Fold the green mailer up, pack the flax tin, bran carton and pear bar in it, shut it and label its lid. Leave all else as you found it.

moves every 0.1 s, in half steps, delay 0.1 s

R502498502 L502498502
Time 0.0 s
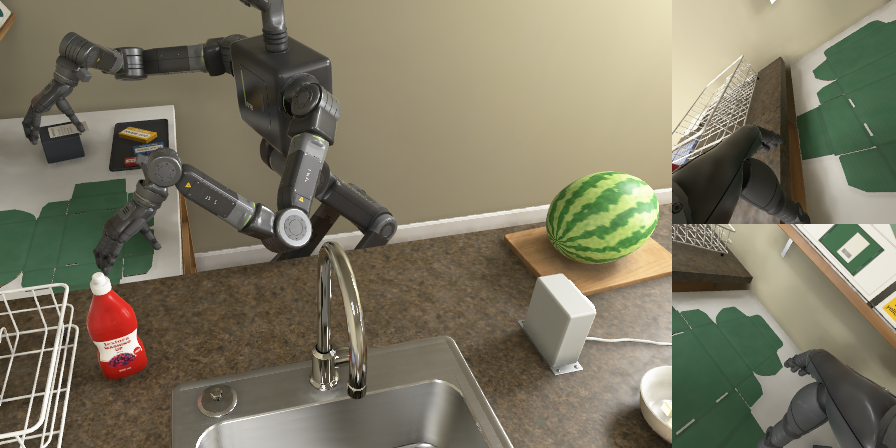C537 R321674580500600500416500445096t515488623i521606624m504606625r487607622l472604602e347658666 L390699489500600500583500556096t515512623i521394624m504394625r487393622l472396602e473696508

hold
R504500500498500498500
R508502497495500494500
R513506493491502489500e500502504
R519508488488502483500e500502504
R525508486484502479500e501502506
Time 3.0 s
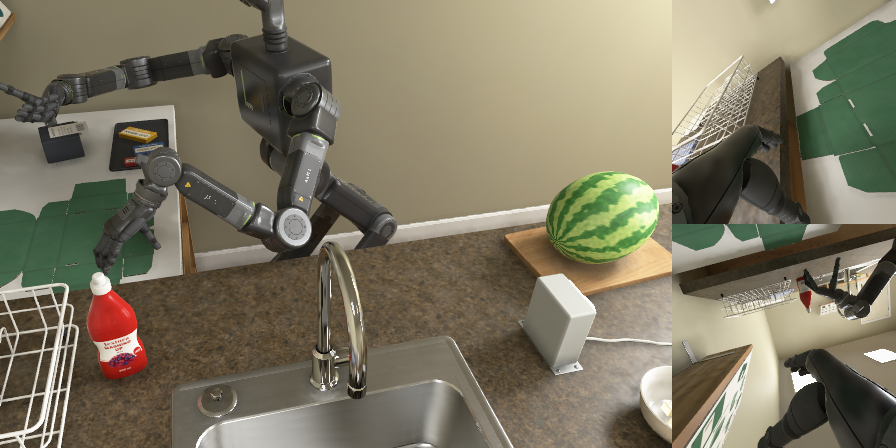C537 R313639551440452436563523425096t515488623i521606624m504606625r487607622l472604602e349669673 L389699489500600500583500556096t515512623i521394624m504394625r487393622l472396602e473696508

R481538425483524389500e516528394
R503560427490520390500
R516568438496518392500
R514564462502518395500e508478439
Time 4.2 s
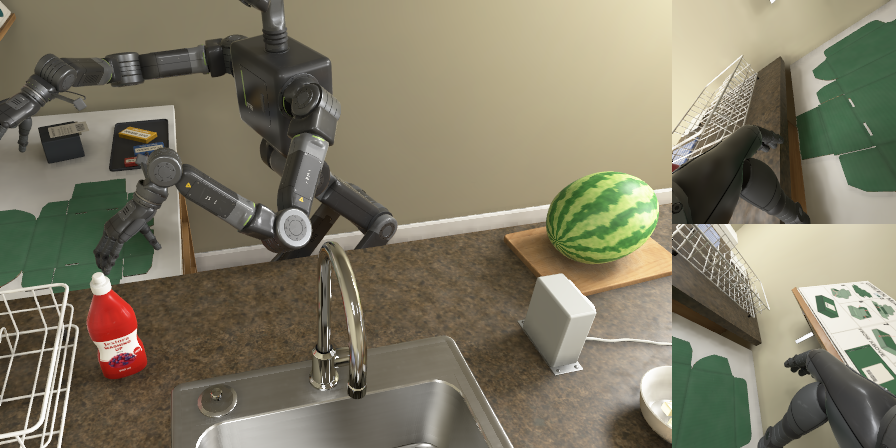C537 R306667544458589483467467412096t515488623i521606624m504606625r487607622l472604602e349655647 L390700489500600500583500556096t515512623i521394624m504394625r487393622l472396602e473696508

R506540542520530456500
R512534537518526460500
R515530535517522464500
R517526531515518468500
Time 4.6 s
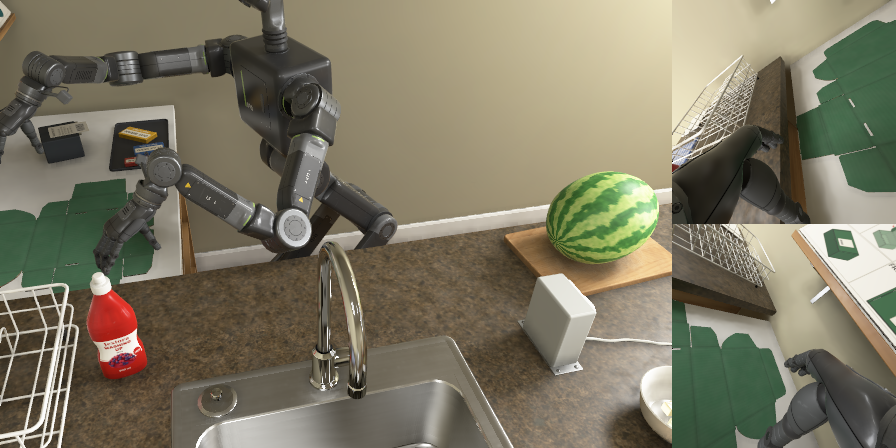C537 R308676553487599501442493419096t515488623i521606624m504606625r487607622l472604602e350654644 L390699488500600500583500556096t515512623i521394624m504394625r487393622l472396602e473696508

R517520527514514475500
R514512521510512479500
R512508517509510485500
R509506513505506489500
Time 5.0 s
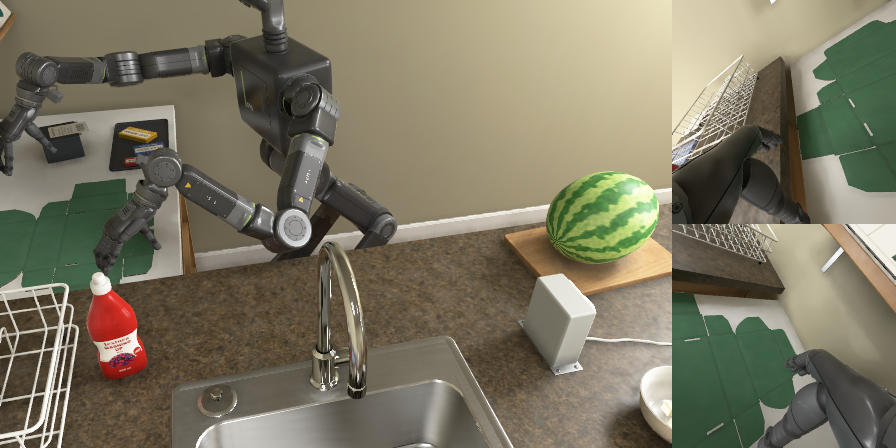C537 R311681558506599510434512426096t515488623i521606624m504606625r487607622l472604602e350653642 L390699488500600500583500556096t515512623i521394624m504394625r487393622l472396602e473696508

R507502509503504494500
R503500506
hold
hold
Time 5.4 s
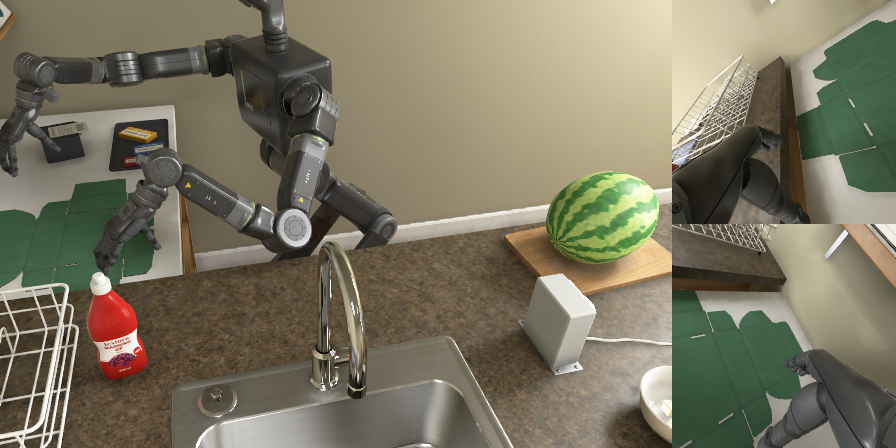C537 R313682560512598512432517429096t515488623i521606624m504606625r487607622l472604602e350653641 L390699488500600500583500556096t515512623i521394624m504394625r487393622l472396602e473696508

hold
hold
R502496504
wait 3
B500500499
B497497491
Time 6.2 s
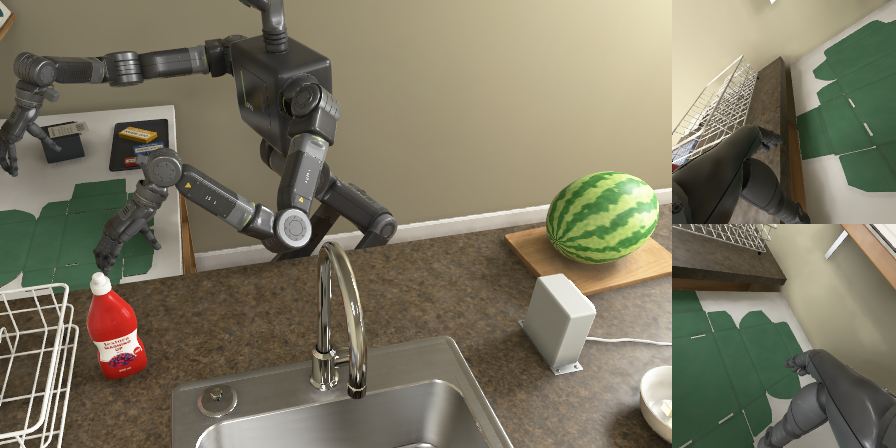C537 R313682560512598513432517429096t515488623i521606624m504606625r487607622l472604602e350653642 L390699488500600500583500556096t515512623i521394624m504394625r487393622l472396602e473696508

B491493475
B485488458
R501494514 B481484445
B478482438
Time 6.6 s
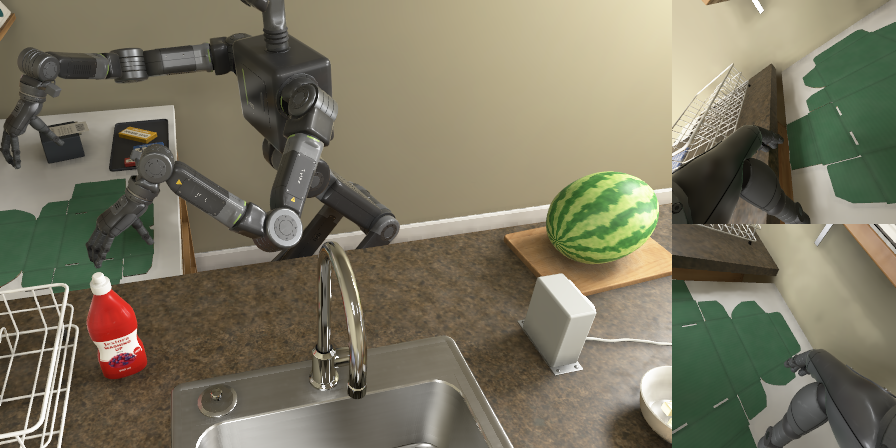C537 R310682574513598512427518434096t515488623i521606624m504606625r487607622l472604602e353653654 L382700497500600500587500550096t515512623i521394624m504394625r487393622l472396602e467696512

B477481434
B477482436
B480485444
B485488457
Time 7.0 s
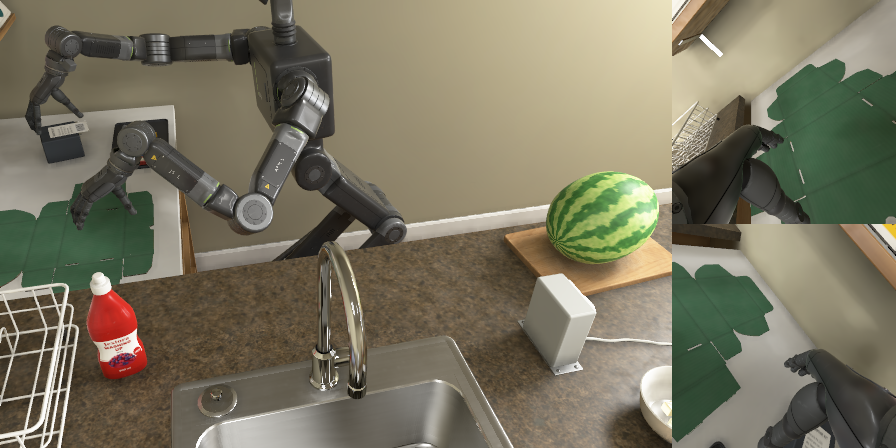C537 R307681618515598509416517449096t515488623i521606624m504606625r487607622l472604602e365653686 L363699529500600500595500533096t515512623i521394624m504394625r487393622l472396602e449696525

B491492472
hold
hold
hold
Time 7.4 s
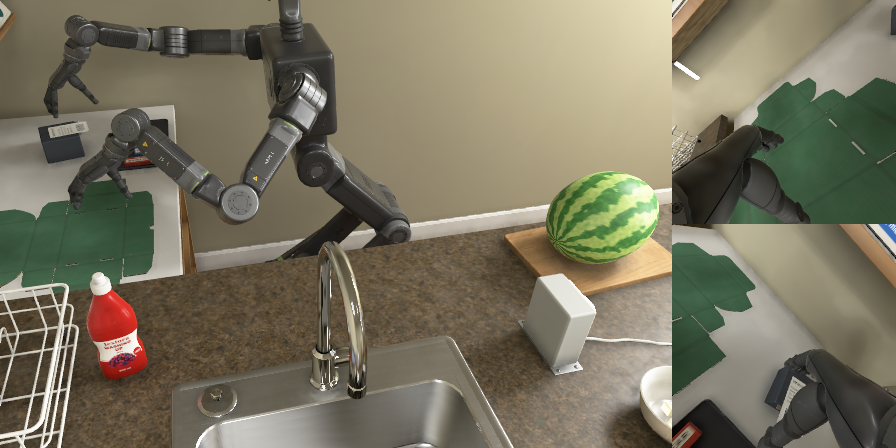C537 R309681638516599507412517456096t515488623i521606624m504606625r487607622l472604602e373653700 L357699544500600499597500524096t515512623i521394624m504394625r487393622l472396602e442696533

hold
hold
R505496506
hold
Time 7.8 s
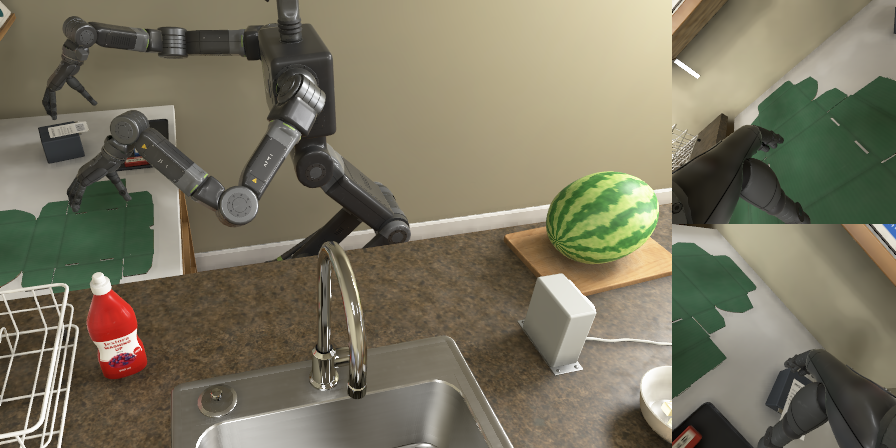C537 R309681636516598508412517456096t515488623i521606624m504606625r487607622l472604602e372653700 L357700542500600500597500524096t515512623i521394624m504394625r487393622l472396602e442696533

hold
R504500496 L501498494
R521510472502500498500 L506496459501506494500
R541522444502498496500 L510494419501510488500
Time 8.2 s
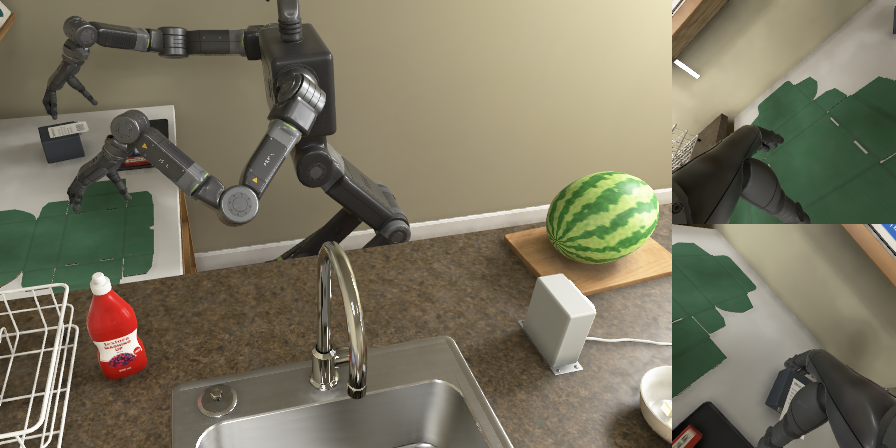C537 R309682636516598508412517456096t515488623i521606624m504606625r487607622l472604602e372653700 L357699542500600500597500524096t515512623i521394624m504394625r487393622l472396602e442696532

R551530423504496496500 L512492392503512486500
R551530421504498496500 L511492388503512486500
R553530421503498494500 L511492388503514486500
R553530425501498494500 L512492390501514486500
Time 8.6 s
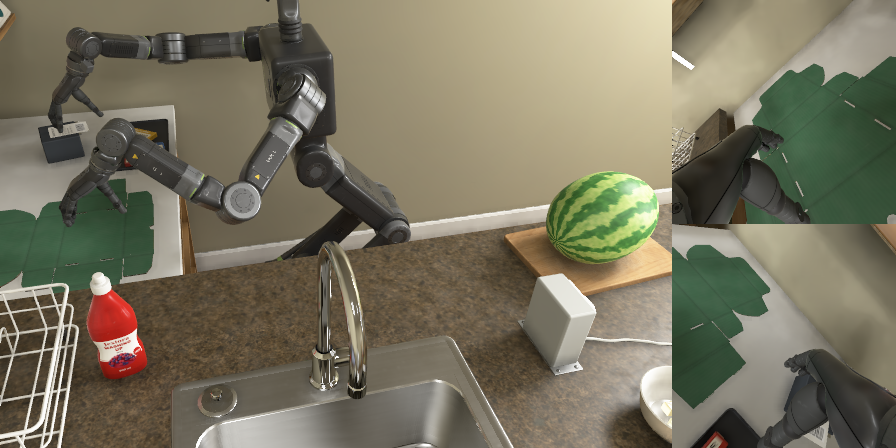C537 R318687623518598510413521455096t515488623i521606624m504606625r487607622l472604602e373656692 L359699524510600501598490517096t515512623i521394624m504394625r487393622l472396602e444690527

R551530425501498494500 L512492392501514486500
R551530425502498496500e513508443 L512492394501512486500
R551532423504498496500e516504434 L512492392500512484500
R549528427502496496500e516502436 L512494398501512486500
